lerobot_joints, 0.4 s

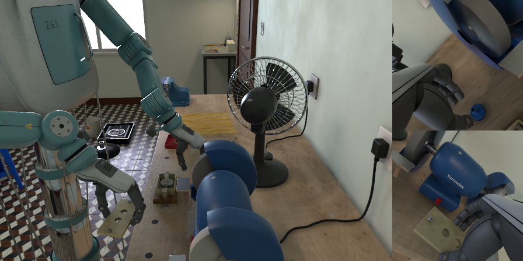R joints 3 55 -44 112 6 -52 64, 355 -297 136, 0 0 -100, 100 -5 0, 49, tips 15 13 124, 21 77 126, 4 77 126. L joints 41 5 -83 64 6 -63 85, 454 9 83, -3 0 -100, -99 -10 3, 31, tips 15 -23 124, 21 -70 126, 4 -70 125. Torso joints 596. Base. Camera 616 -815 577, -16 90 -41, 99 17 -2
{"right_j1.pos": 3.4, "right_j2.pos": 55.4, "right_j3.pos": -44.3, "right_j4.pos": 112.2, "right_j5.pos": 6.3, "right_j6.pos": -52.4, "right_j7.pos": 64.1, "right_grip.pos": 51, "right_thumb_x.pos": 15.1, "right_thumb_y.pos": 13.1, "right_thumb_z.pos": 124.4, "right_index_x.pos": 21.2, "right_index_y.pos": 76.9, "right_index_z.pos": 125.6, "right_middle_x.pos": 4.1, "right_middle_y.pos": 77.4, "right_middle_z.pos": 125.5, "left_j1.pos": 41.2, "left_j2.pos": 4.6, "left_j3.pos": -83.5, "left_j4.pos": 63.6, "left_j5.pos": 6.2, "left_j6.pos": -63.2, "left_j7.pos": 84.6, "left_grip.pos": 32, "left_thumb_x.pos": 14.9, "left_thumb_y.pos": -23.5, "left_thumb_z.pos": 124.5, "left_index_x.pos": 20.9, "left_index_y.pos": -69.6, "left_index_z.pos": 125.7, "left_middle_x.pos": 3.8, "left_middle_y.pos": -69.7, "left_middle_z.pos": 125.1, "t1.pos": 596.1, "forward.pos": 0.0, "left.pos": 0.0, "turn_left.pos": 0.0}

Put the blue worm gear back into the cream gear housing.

{"right_j1.pos": 3.4, "right_j2.pos": 55.5, "right_j3.pos": -44.3, "right_j4.pos": 112.2, "right_j5.pos": 6.3, "right_j6.pos": -52.4, "right_j7.pos": 64.1, "right_grip.pos": 36, "right_thumb_x.pos": 15.9, "right_thumb_y.pos": 31.3, "right_thumb_z.pos": 121.5, "right_index_x.pos": 21.5, "right_index_y.pos": 65.2, "right_index_z.pos": 123.8, "right_middle_x.pos": 4.3, "right_middle_y.pos": 70.4, "right_middle_z.pos": 124.2, "left_j1.pos": 40.2, "left_j2.pos": 2.2, "left_j3.pos": -83.8, "left_j4.pos": 56.3, "left_j5.pos": 3.2, "left_j6.pos": -57.3, "left_j7.pos": 86.0, "left_grip.pos": 32, "left_thumb_x.pos": 15.0, "left_thumb_y.pos": -22.8, "left_thumb_z.pos": 124.5, "left_index_x.pos": 20.8, "left_index_y.pos": -69.7, "left_index_z.pos": 125.7, "left_middle_x.pos": 3.9, "left_middle_y.pos": -69.9, "left_middle_z.pos": 125.1, "t1.pos": 596.1, "forward.pos": 0.0, "left.pos": 0.1, "turn_left.pos": 0.0}
